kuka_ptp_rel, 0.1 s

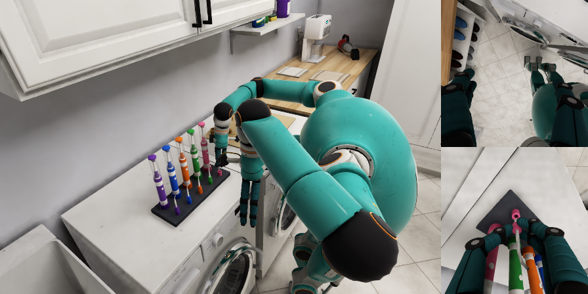R joints 88 48 -66 108 -100 86 141, 459 -61 84, 13 11 -99, -46 89 3, 4, tips 0 -10 145, 12 12 146, -12 11 146. L joints 69 112 -19 136 -49 100 -34, 246 312 277, 0 1 -100, 0 -100 -1, 126, tips 0 75 145, 12 -74 147, -12 -74 147. Torso joints 465. Base. Camera 161 804 772, 26 -79 -55, -96 -26 -7

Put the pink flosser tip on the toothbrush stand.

R: PTP_REL {A1 -0.01, A2 -0.47, A3 -0.39, A4 -0.42, A5 -0.23, A6 0.27, A7 0.51}
R: GRIP(0.0)
